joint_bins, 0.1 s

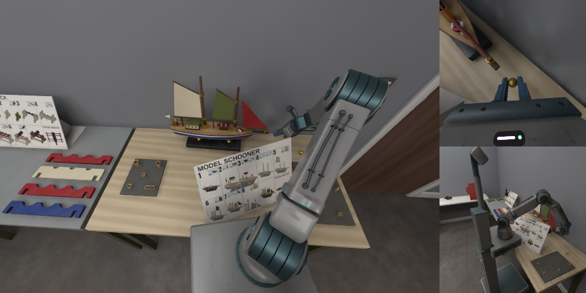R joints 42 49 7 95 50 38 63, 597 -252 123, 45 35 -82, 61 -79 0, 20. Torso joints 594. Base. Head -7 51. Camera -1 140 800, 62 -8 -78, -13 -99 0

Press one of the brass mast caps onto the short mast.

124 119 125 129 126 132 137 0 128 128 128 128 128 128
